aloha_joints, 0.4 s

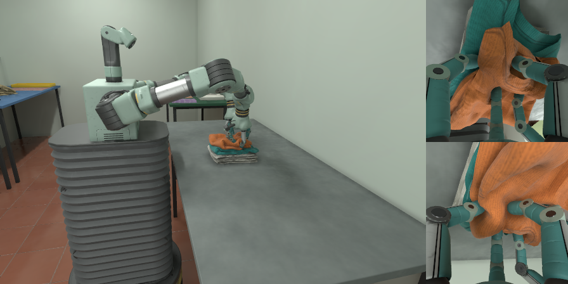R joints 113 18 -124 87 -76 61 132, 562 -37 86, 8 26 -96, 6 96 26, 34, tips 0 -26 145, 21 12 144, -21 12 144. L joints 100 22 -100 84 -99 82 2, 567 42 85, 5 -26 -96, 83 -52 19, 52, tips 0 31 147, 30 -17 147, -31 -19 147. Torso joints 261. Base. Camera 160 -1107 473, 23 92 -32, 97 -24 2
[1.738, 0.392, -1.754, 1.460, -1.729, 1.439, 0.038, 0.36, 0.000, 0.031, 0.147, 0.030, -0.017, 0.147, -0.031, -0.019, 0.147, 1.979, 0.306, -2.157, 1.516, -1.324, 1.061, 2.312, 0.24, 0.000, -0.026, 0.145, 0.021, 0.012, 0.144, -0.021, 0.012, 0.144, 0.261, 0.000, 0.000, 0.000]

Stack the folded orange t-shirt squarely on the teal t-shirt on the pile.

[1.740, 0.395, -1.753, 1.461, -1.729, 1.441, 0.039, 0.40, 0.000, 0.035, 0.147, 0.030, -0.018, 0.147, -0.034, -0.020, 0.147, 1.983, 0.308, -2.159, 1.517, -1.327, 1.063, 2.303, 0.34, 0.000, -0.032, 0.147, 0.028, 0.016, 0.146, -0.028, 0.016, 0.146, 0.261, 0.000, 0.000, 0.000]
